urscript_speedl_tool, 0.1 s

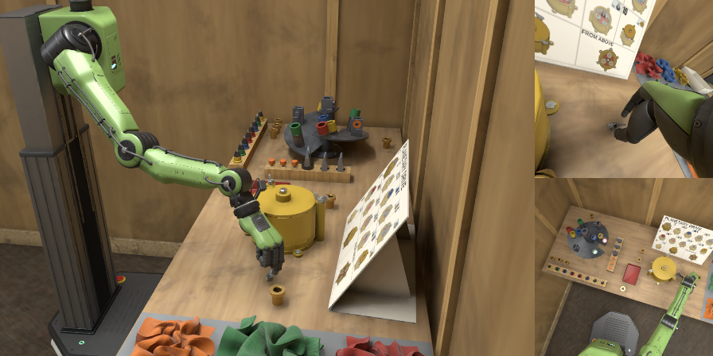R -12 741 1038, -1 100 0, 65 1 -76, 15, tips 15 26 125, 15 68 126, 6 44 74, -10 40 66. Base. Camera 782, -1 44 90, 100 2 0

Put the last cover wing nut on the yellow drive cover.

speedl(in_tool([0.003, 0.003, 0.054, 0.00, 0.00, 0.00]), a=5)
rq_move(216)
set_thumb([0.000, 0.000, 0.000])
set_index([0.000, 0.000, 0.000])
set_middle([0.000, 0.000, 0.000])
set_ring([0.000, 0.000, 0.000])
set_base([0.000, 0.000, 0.00])
